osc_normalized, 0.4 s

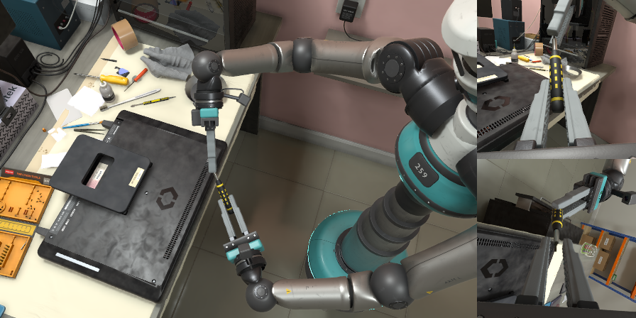R 429 -254 227, 30 71 -63, 23 59 77, 16. L 429 -177 170, -10 -99 -4, -98 9 20, 15. Camera 560 174 1102, -20 -42 -88, -90 43 -1

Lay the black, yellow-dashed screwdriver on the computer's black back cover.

[-0.010, 0.055, -0.047, -0.106, -0.282, -0.379, 0.59, 0.000, 0.000, 0.000, 0.000, 0.000, 0.000, 1.00]
